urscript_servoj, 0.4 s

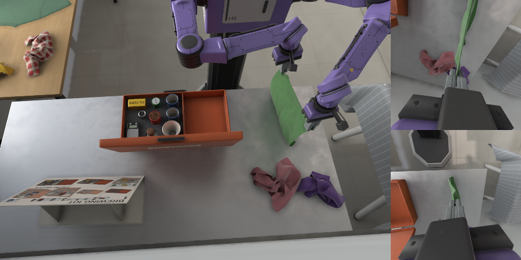R joints 91 4 97 102 -54 -106 -57, 337 128 246, -3 16 -99, -15 97 17, 2. L joints 123 28 52 83 -40 -83 -104, 594 170 250, 12 2 -99, -16 99 0, 6. Torso joints 837. Base. Camera 958 -258 1111, -40 2 -92, 7 100 -1
servoj([1.5817, 0.0750, 1.7008, 1.7878, -0.9412, -1.8515, -0.9924]) # right
rq_move(248) # right
servoj([2.1388, 0.4856, 0.9010, 1.4453, -0.6920, -1.4505, -1.8175]) # left
rq_move(238) # left
set_torso([0.837])
set_base([0.000, 0.000, 0.0000])

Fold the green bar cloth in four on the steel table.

servoj([1.5171, 0.1912, 1.6474, 1.8950, -0.9954, -1.8813, -0.9952]) # right
rq_move(255) # right
servoj([2.0394, 0.3638, 0.9148, 1.3755, -0.7329, -1.3690, -1.7881]) # left
rq_move(245) # left
